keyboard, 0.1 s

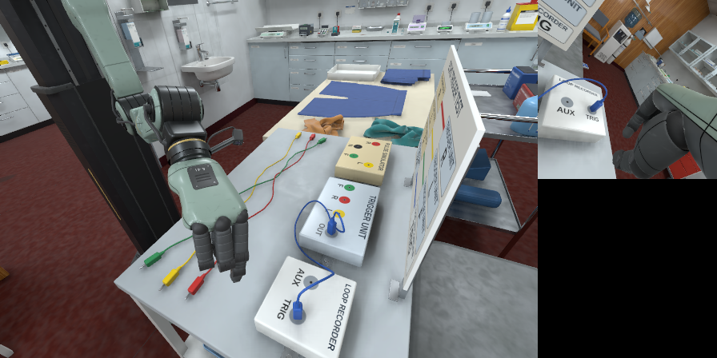R -87 320 223, -1 95 -30, 50 -26 -83, 12, tips 20 34 149, 21 78 150, 8 52 89, -14 49 80. Base. Camera 433, -5 59 80, 100 8 0

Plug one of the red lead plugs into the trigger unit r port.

> a4 f2 w3 k2 q2 j3
